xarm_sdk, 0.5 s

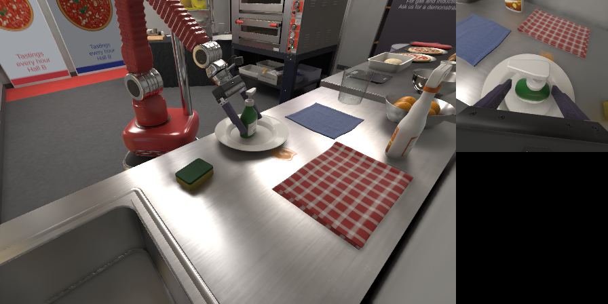R 259 485 55, 28 56 -78, 90 -44 0, 109. Camera 950 477 433, -80 -9 -59, -10 100 -2
arm.set_servo_cartesian([258.5, 485.4, 55.3, 179.9, -39.0, 63.8])
arm.set_gripper_position(721)

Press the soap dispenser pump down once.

arm.set_servo_cartesian([255.9, 481.3, 154.5, 180.3, -20.1, 63.6])
arm.set_gripper_position(455)
